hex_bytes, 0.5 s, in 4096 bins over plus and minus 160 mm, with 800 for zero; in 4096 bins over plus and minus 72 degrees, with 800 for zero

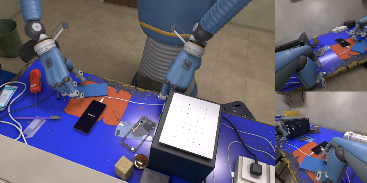R -245 793 646, 50 87 7, 11 1 -99, 38, tips 27 31 190, 27 119 192, 11 70 120, -18 64 106. L 135 790 621, -25 97 5, 32 3 95, 7, tips 30 -51 176, 32 -99 179, 11 -70 120, -19 -65 106. Camera 829, 1 79 62, 100 -2 0

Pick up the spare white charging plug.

8007FD804800800800C168008008008008008008008008008008008007B77E5925800800800F35800800800800800800800800800800800800
